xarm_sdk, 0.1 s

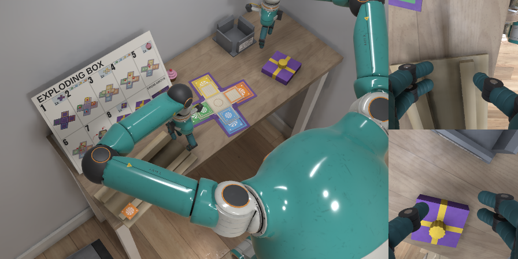R 600 -320 887, -1 -1 -100, 59 -80 0, 57, tips 0 -38 145, 12 37 146, -12 37 146. L 424 154 843, -3 1 -100, -100 -9 3, 46, tips 0 32 145, 12 -31 147, -12 -31 147. Base. Camera -162 503 2021, 43 -29 -85, -56 -83 0
right.set_servo_cartesian([600.1, -320.4, 886.9, -179.9, 0.9, 36.5])
right.set_gripper_position(386)
right.move_thumb(0.0, -37.7, 145.3)
right.move_index(11.5, 36.7, 146.2)
right.move_middle(-11.5, 36.5, 146.3)
left.set_servo_cartesian([424.2, 154.3, 843.0, 178.4, 0.5, -84.7])
left.set_gripper_position(313)
left.move_thumb(0.0, 32.3, 145.4)
left.move_index(11.5, -31.2, 146.6)
left.move_middle(-11.5, -31.4, 146.5)
base.move(0.0, 0.0, 0.0)

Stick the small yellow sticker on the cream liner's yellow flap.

right.set_servo_cartesian([600.1, -320.3, 887.6, -179.9, 0.9, 36.5])
right.set_gripper_position(390)
right.move_thumb(0.0, -38.0, 145.4)
right.move_index(11.5, 37.1, 146.2)
right.move_middle(-11.5, 36.9, 146.3)
left.set_servo_cartesian([407.6, 199.3, 843.0, 178.8, 0.2, -82.7])
left.set_gripper_position(315)
left.move_thumb(0.0, 31.7, 145.4)
left.move_index(11.5, -31.5, 146.7)
left.move_middle(-11.5, -30.9, 146.6)
base.move(-0.1, 0.0, 0.0)
